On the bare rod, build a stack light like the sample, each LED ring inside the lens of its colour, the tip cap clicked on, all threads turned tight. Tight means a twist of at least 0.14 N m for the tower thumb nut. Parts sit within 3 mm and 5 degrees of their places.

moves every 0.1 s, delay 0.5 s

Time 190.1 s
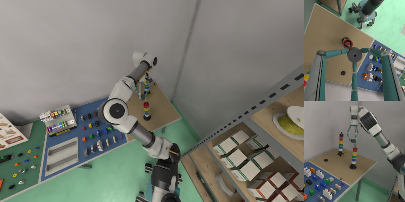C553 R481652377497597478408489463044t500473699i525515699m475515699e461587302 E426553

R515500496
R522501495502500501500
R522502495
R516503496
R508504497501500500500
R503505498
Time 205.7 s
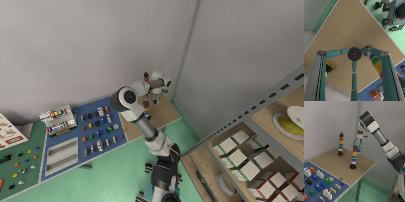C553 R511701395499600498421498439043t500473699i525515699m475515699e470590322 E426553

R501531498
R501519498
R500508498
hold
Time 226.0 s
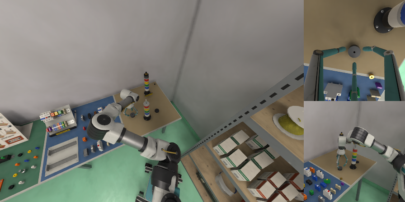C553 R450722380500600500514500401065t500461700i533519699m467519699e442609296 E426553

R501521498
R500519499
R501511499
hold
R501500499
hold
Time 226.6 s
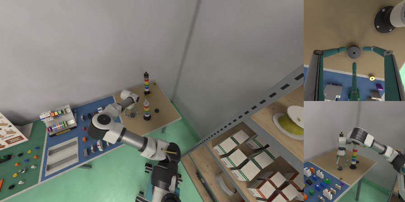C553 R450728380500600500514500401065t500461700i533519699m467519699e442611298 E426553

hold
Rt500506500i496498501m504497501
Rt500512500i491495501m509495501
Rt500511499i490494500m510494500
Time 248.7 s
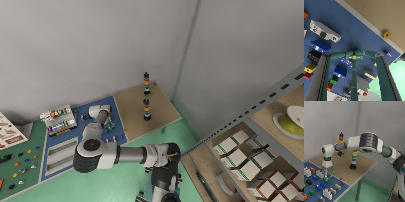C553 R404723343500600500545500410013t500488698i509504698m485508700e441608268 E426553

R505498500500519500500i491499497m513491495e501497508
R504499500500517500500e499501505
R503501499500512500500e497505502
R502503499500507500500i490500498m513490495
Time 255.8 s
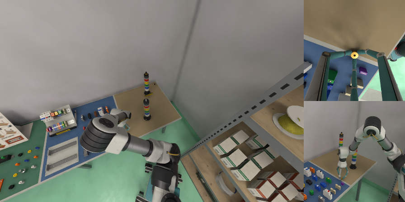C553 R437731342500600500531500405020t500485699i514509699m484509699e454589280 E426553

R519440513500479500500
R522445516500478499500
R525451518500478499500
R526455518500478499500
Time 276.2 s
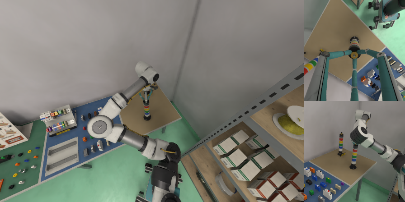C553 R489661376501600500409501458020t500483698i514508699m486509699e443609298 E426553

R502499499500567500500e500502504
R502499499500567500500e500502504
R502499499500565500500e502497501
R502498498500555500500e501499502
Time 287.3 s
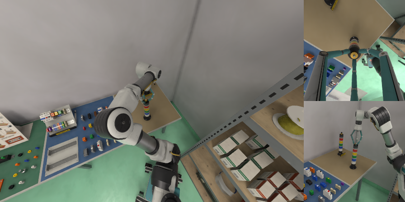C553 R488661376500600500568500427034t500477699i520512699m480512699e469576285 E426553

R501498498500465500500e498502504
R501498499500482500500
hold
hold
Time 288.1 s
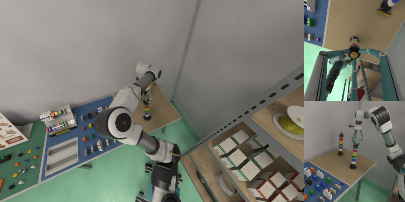C553 R489661376500600500596500526034t500477699i520512699m480512699e470576286 E426553

R501499498500503501500t500505500
R501499498501505500500t500505500i497498500m504498500
R501499499501509500500t500500499i497498500m504498500
R500499499500514500500t500500499i497498500m504498500
R501499499500524500500t500499500i497498501m499500500
R501499499500534500500t500504499i497499499m504497498
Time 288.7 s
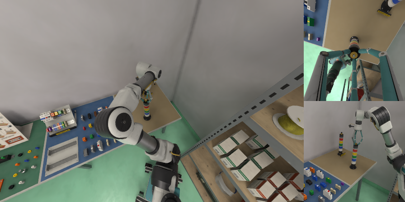C553 R489661376500600499597500525028t500481700i518510699m482510699e470576286 E426553

R500499498500547500500t500509498i492497497m509494496
R500498498500557500500m510493497
R501498499500563500500i492497497
R501498499500565500500m508491497
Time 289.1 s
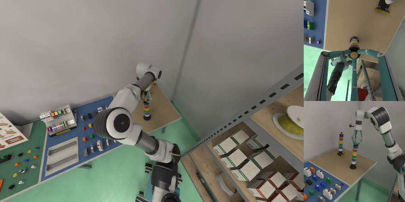C553 R488661376499600500599501513023t500481699i515508699m485509700e467578286 E426553

R501499498500565500500i492497497
R501499499500565500500
R501499499500566500500
R501499499500566500500
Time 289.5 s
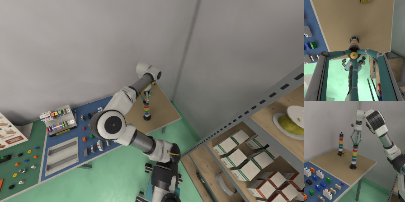C553 R488661376500600500586500449021t500482699i515507699m486510699e457587288 E426553

R501499499500566500500i491497497m510490496e482534519
R500499499500565500500t500508497i489496496m511489495e489524516
R501498499500565500500t500509497i488495496m512488495e493517512
R501498499499566500500t500509497i487494495m513487494e498507508
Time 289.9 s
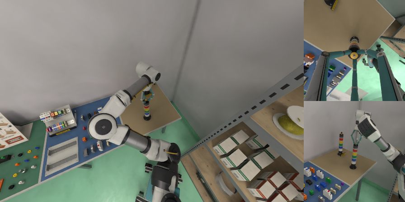C553 R489661376500600500525500403021t500483699i514508699m486510700e448599293 E426553

R501499499499566500500e501500504
R501498499500566500500m512488495e502498503
R501498499500565500500m512489495e501500503
R501499499500565499500e500502504
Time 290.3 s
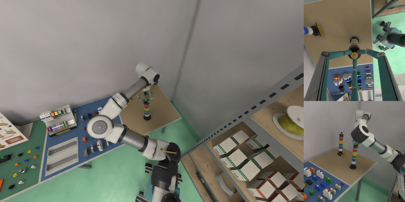C553 R489661376500600501457501409021t500483699i514509699m486510699e443608297 E426553

R501499500500566500500e500503506
R502498500500566500500e501500504
R502498499500566500500e502498503
R502498499500566500500e501500504
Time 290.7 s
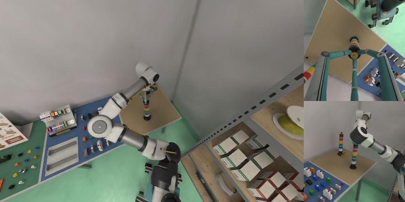C553 R488661376500600500406500467021t500483699i514509699m486509699e442609298 E426553

R502499499500566500500e500502504
R502499499500564500500e501499502
R502498499500555500500e501500503
R502498499500542500500
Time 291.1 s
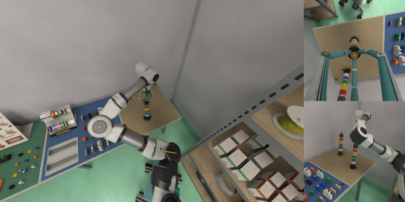C553 R489661376500600500410500543021t500483699i515508699m486509699e443609298 E426553

R502499499500526500500
hold
hold
hold
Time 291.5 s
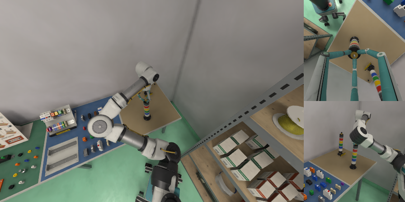C553 R489661376500600500466500594020t500483699i514508699m486509699e443608298 E426553

hold
R502498498500498500500t500505499i493498498m506495498
R502498498500496500500t500501500i500500501m501500500
R502498498500491500500t500499500i501500500m499500500
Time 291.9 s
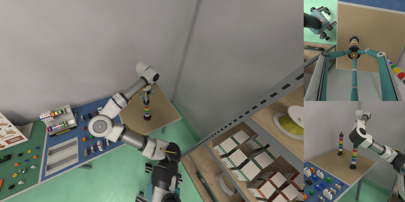C553 R489661376500600500496500600020t500482699i514508698m486509699e442610299 E426553

R501499499500483500500t500498500i501501500m498501500
R501499499500467500500t500498500i501501499m498501500e508483493
R501499498500451500500t500497500i502501499m497501500
R501498498500440500500m497502500e517468485
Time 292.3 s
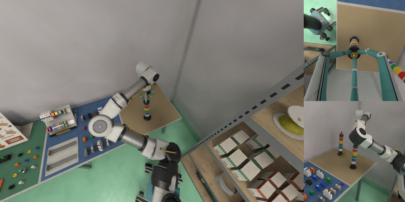C553 R489661376500600500495500600021t500482699i515508699m486509699e443610299 E426553

R501499498500439500500t500499500
R500499499500451500500m499501500
R500499498500466500500i501501501m498501500
R500498499501482500500
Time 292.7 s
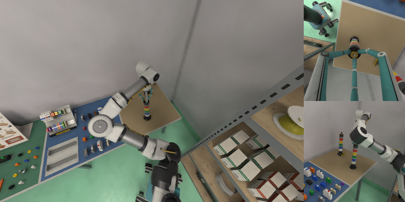C553 R489661376500600499462501592027t500479699i517510699m484510699e445605296 E426553

hold
hold
R501499498t500499500
hold
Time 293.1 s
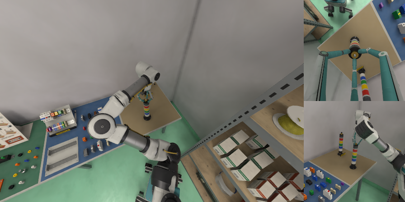C553 R489661376500600499418501557030t500478699i519510698m482511699e449596292 E426553

Rt500502500i498499500m501499500
Rt500504500i496498500m503498500
hold
Rt500504500i496498500m503498500
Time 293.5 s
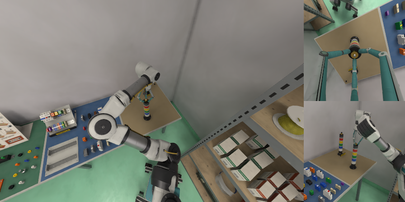C553 R489661376501600500412500547032t500477699i519511699m481512699e450595291 E426553

Rt500504500i501500500m503498500
Ri501500500
Rt500499500i499500500m499500500
Rt500511496i484491494m513492495
Rt500520492i473484488m524485489
Rt500522492i472484488m526485488
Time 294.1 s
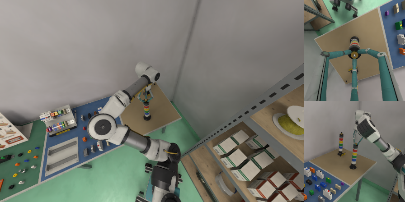C553 R489661376501600500412500548024t500483699i517510699m484509699e450595291 E426553

hold
R501498499500503500500i472484488m526484488
R501498499500506500500t500521492i471484487
R501498499500513500500t500522492m527483488e497506508
R501498499500519500500t500523491i470483486m528483487
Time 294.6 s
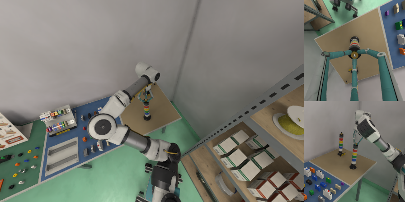C553 R489661376501600500412501548019t500485698i515508698m486509698e450595291 E426553

R501498499500525500500i469483486
R501498499500530500500t500524491i468483485m529482486e491515510
R501498499500532500500i467483485
R501498499500533500500t500527489i463481482m532479483
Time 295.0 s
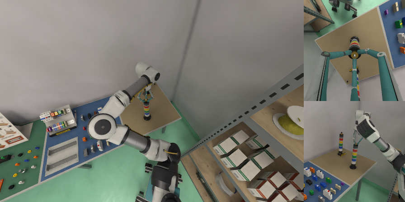C553 R489661376501600500417501556019t500485698i515508698m487508698e449596292 E426553

R500499499500531500500t500529488i460481481m533477482
R500499499500530500500i459483480m531476482
R500498498500527500500i458485481m530475483e494513508
R500499499501524500500i458487481m529472483
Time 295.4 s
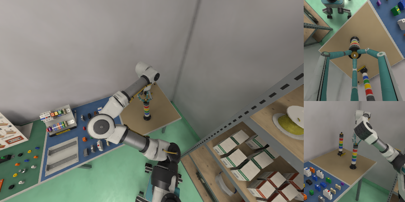C553 R489662376501600499441501581019t500485698i516507699m488510698e446601294 E426553

R501498499501520500500i458489481m528470482
R501498499500517500500i458492481m527468482
R501498500500514500500e499504505
R500498500500511500500t500527488i456495481m526468482e502498503
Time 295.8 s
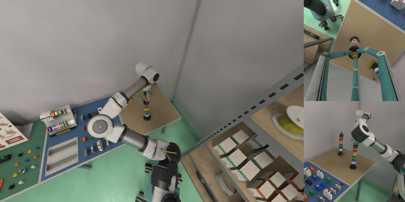C553 R489662376501600499469501595019t500485698i517503698m490512698e443607297 E426553

R501498500500509501500e503494499
R501498500500507500500t501528489i455497481m526466482e504493500
R501498500500505500500
Rt501528489i454498481m526465481
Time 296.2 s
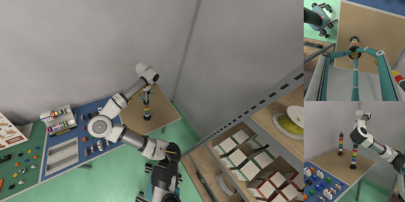C553 R489662376501600499491501600019t500485698i517502698m490512698e442609298 E426553

Rt501528488i453499480m527465480
hold
Rt501529488i460488481m530471481
Rt500528490i501481499m527500490
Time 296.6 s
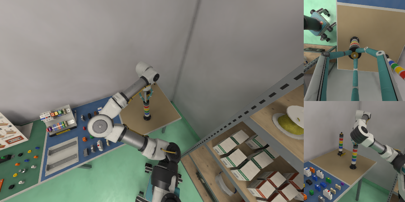C553 R489662376500600499500501600019t500485698i517502698m489510698e443607298 E426553

Rt500496504i533510517m489517509
Rt500494504i532512515
Rt500494504i530512513
Ri531510512
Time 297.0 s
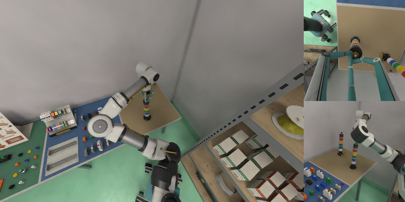C553 R489662376500600499501501600023t500490696i475504682m494483691e443607298 E426553

Ri535510512m502505500
Rt500502499i540512513m503504500
Ri544513514m503504500
Rt500502499i548514514m503504500
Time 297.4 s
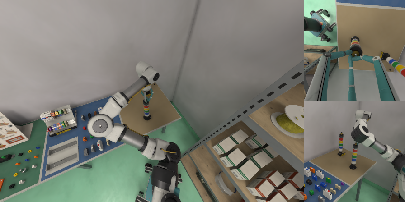C553 R489661377500600499502501600018t500483701i489504690m483498699e443607299 E426553

Rt500502499i552515514m503504500
R498500499500500500500t500503498i556516513
Ri558516512m503502499
Ri558516511
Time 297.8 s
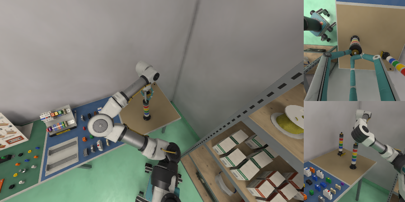C553 R489660377501600499502500600014t500483701i492502691m484503700e442607299 E426553

R496505499i551514509
hold
Rt500493500i546514505m495503500
R496508499499498500500t500490501i548515504m492505501
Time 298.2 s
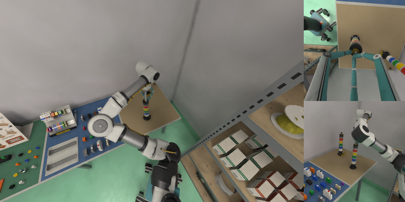C553 R490659377501600500503500600010t500486699i504504695m487507700e442606299 E426553

R496507499499495500500
R498505499499489499500i501503500m496502500
R502498497500482500500i467493499
R503497497500475500500i465491498e507486494
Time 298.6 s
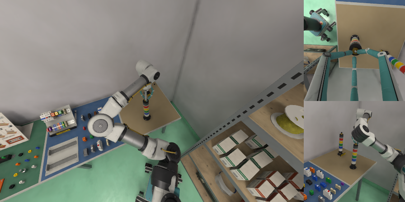C553 R490658377501600501503499600019t500485699i516508697m487508699e443606299 E426553

R500499498500471500500i478494498
R495504498499473501500
R493508498499478501500
R493507498500487501500
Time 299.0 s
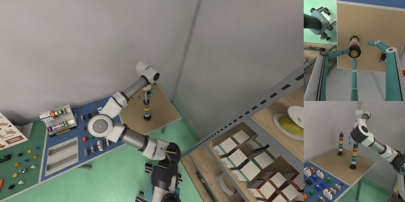C553 R490661376501600500488501599044t500477700i535516702m480512699e444606297 E426553

hold
Rm502500500
Ri504500501m503500500
hold
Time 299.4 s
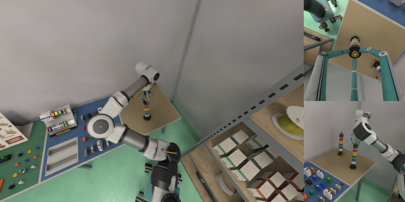C553 R488662376500600499459501591034t500476700i518512699m478512699e446601294 E426553

Ri500498501m501501500
Ri499498501
hold
R500504499i498497501
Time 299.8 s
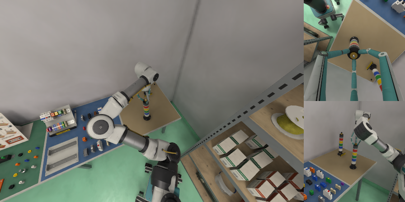C553 R487662376500600500456500590034t500475700i517511698m477512700e446601294 E426553

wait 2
Ri498497501
Rt500503499i500499500m503499499
Rt500508498i494496498m510494497
hold
R501503499500501500500t500508498
R501503499500504500500t500509498i494497498m511493497
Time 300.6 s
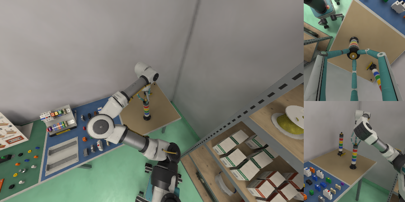C553 R487662376500600499456501590031t500475699i513508698m477513700e446601295 E426553

R501503499500506500500t500510498i493496498m512492497
R500503499500508500500t500511497i492495497m514491496
R500503499500510501500t500512497i490494497m515490495
R500503499500515501500t500513497i488494496m516489495e497507506
R500503499500518501500t500513496i487493495m517488494
R501503498499519500500i487494495m518489494
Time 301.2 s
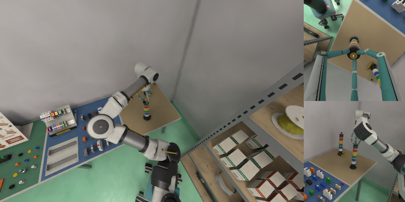C553 R487662376501600499459501591030t500476699i512507698m478514699e446602295 E426553

R501503498499517500500t500510497i485495495m519487494
R501503498499515500500t500511497i483495494m519484493
R501503498500512500500t500512497i481496494m519482492
R501503498500510500500t500513496i479496493m520479491
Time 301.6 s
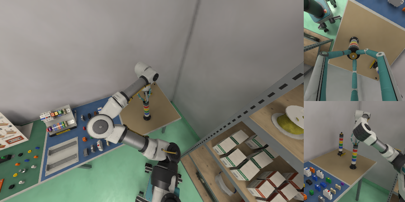C553 R487662376500600500472500596025t500481698i512505697m479514699e445603295 E426553

R501503498499508500500t500514496i477496493m521478491
R501503498499506501500t500515496i476495492m523477490
Rt500516495i475495491m524476489
Rt500517494i473495490m525475488
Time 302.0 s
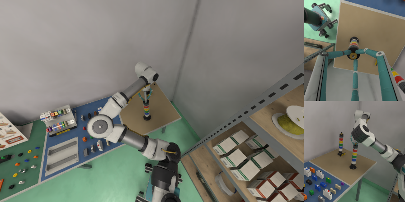C553 R487662376500600500491500600025t500482697i513503697m481516699e443606297 E426553

Rt500518494i472494489m526474487
Rt500519494i471493489m527473487
Rt500520493i470491488m530474486
Rt500521493i469491487m531473485
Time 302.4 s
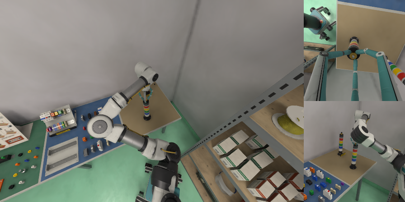C553 R487662376500600500495500600025t500482697i512504697m480516699e443607297 E426553

Rt500522492i468490486m532472484
Rt500523492i467489485m534471483
Rt500515495i477493491m523481490
R500502498t500504499i495498498m506496498
Rt500499500i501500500m500501500
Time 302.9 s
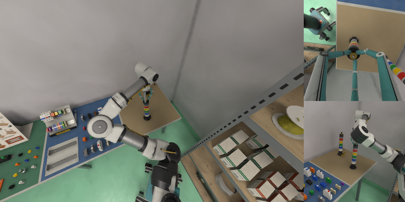C553 R487662376500600500496500600024t500482697i511505697m479515699e443607297 E426553

hold
R501498498i499500500
R501486498m500499500e505493503
R502473500499499500500t500501500e510486504
R504459504499494500500m501499500e517477508
R507457512498488500500i501501500m502499500e528466512
R511465524497482500500t500498501i506504501m502498500e536462521
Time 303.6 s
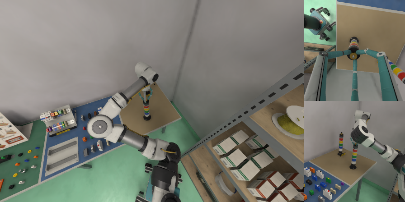C553 R487662376500600499496501600027t500481697i513506697m478516699e443607297 E426553

R515478534496479499500t500496502i507505502m501498501e538469532
R517491541496477499500i506504502e534482541
R516500544497477499500t500497501m500499500e530492545
R515505543497477499500e528497544
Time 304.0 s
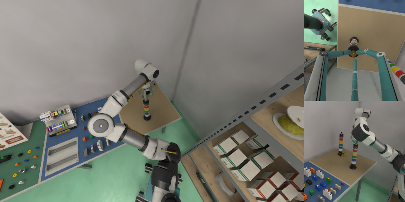C553 R488653377500600498492502600025t500482697i512506697m479515699e448600298 E426553

R515507540497476498500e526501542
R514508537497476498500e525503539
R512508535497476498500e524506537
R512508533497476498500e524507536
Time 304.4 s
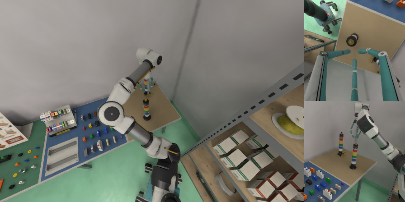C553 R493646391503600493465508593032t500478699i519511699m480513700e461591310 E426553

R512508531498476497500e521509534
R511508530498476497500e520510531
R510508529498476496500i501501500e519511529
R510507528498477496500
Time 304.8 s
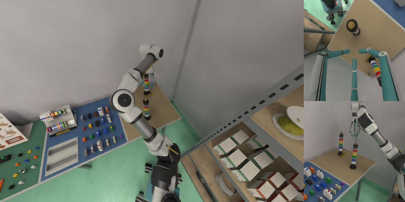C553 R497649403507599490443512581033t500477699i520511699m480512699e469591322 E426553

R510507527499477496500
R509507526499477497500
R509508525499476496500
R509508525499476496500
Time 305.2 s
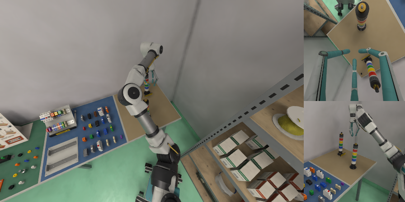C553 R502652414513599489422517561033t500477699i520511699m480512699e476593332 E426553

R509507524500476496500
R508507524500476496500
R509507523500476496500
R509507523500476495500
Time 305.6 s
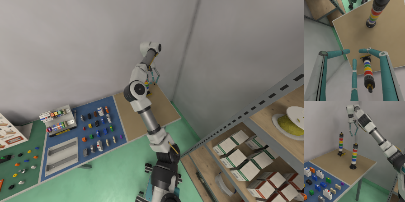C553 R505655424520598491409522536034t500477699i521512699m480512699e481596339 E426553

R509507522501476496500
R509508522501476496500
R509507521502476496500
R509508522502477495500
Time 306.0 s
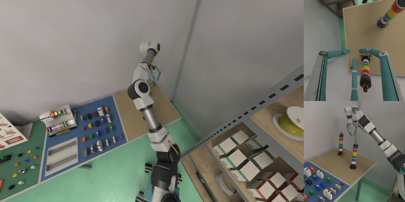C553 R508658434527596497404527508034t500477699i521512699m480512699e484599343 E426553

R508509522502477496500
R508509522502476496500
R509509522503476496500
R509509522503476496500
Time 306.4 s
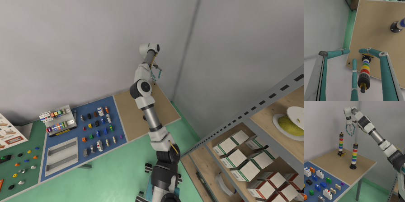C553 R511661443531595506407532481034t500477699i521512699m480512699e486601345 E426553

R508510522503476496500
R508511523503476497500
R509512523504476497500
R509512523504476497500e522500509
